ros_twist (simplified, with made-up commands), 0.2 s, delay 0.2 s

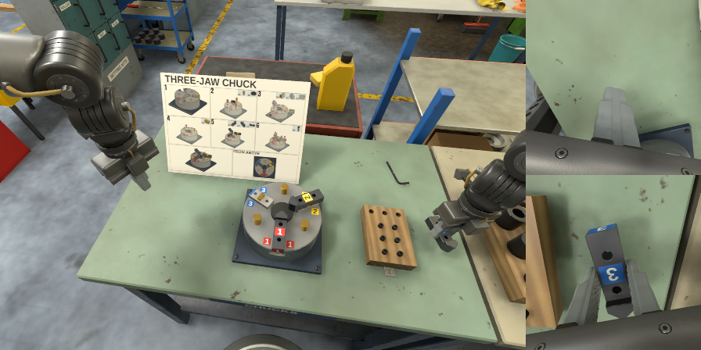R 414 -458 51, 0 0 -100, 11 -99 0, 28. L 481 271 173, 0 0 -100, 78 -62 0, 0. Base. Camera 126 -2 652, 62 0 -78, -1 -100 0

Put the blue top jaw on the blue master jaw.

right_twist: {linear: {x: 0.027, y: 0.166, z: 0.158}, angular: {x: 0.00, y: 0.00, z: 0.31}}
right_gripper: {position: 0.000}
left_twist: {linear: {x: 0.000, y: 0.000, z: 0.000}, angular: {x: 0.00, y: 0.00, z: 0.00}}
left_gripper: {position: 0.000}
cmd_vel: {linear: {x: 0.000, y: 0.000}, angular: {z: 0.00}}
